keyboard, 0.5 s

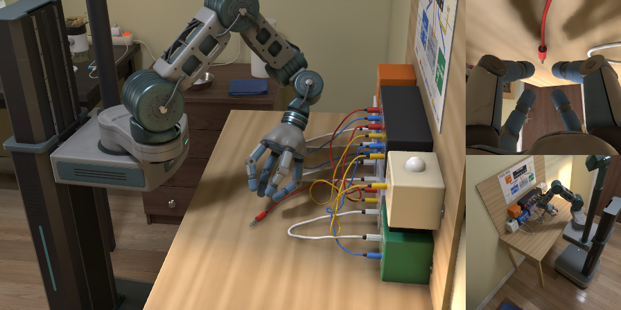R 45 703 1157, -42 71 -57, 28 -50 -82, 39, tips 0 -29 158, 29 0 157, 0 29 158, -29 0 158. Base. Camera 1551, -2 47 88, 100 5 0

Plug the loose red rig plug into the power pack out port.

> a12 f26 s13 k2 e1 j2 x20 thumb 0 7 -2 index -8 0 -3 middle 0 -9 -3 ring 9 0 -3
